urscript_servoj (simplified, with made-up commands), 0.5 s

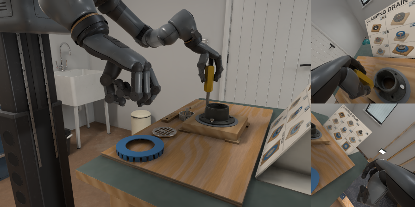R joints 80 86 -99 123 -132 41 -112, 483 -204 204, 0 0 -100, 99 16 0, 9, tips 17 29 107, 25 64 109, 6 44 75, -13 40 67. L joints 18 54 -40 120 14 -94 94, 533 272 194, 2 -1 -100, -72 -69 -1, 33, tips 17 -22 124, 26 -71 125, 6 -72 124, -13 -40 66. Torso joints 859. Base. Camera 690 -535 319, -41 87 -27, 91 42 0
right: servoj([1.3994, 1.5002, -1.7255, 2.1455, -2.2952, 0.7129, -1.9552])
right: rq_move(232)
right: set_thumb([0.017, 0.029, 0.107])
right: set_index([0.025, 0.064, 0.109])
right: set_middle([0.006, 0.044, 0.075])
right: set_ring([-0.013, 0.040, 0.067])
left: servoj([0.3163, 0.9357, -0.6955, 2.0874, 0.2485, -1.6461, 1.6387])
left: rq_move(168)
left: set_thumb([0.017, -0.022, 0.124])
left: set_index([0.026, -0.071, 0.125])
left: set_middle([0.006, -0.072, 0.124])
left: set_ring([-0.013, -0.040, 0.066])
set_torso([0.859])
set_base([0.000, 0.000, 0.0000])

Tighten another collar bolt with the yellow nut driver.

right: rq_move(231)
right: set_index([0.026, 0.064, 0.109])
left: servoj([0.3205, 0.9342, -0.7015, 2.0860, 0.2460, -1.6493, 1.6328])
left: rq_move(173)
left: set_thumb([0.017, -0.025, 0.124])
left: set_index([0.026, -0.069, 0.125])
left: set_middle([0.006, -0.070, 0.125])
left: set_ring([-0.013, -0.041, 0.066])
set_base([0.000, 0.000, -0.0001])
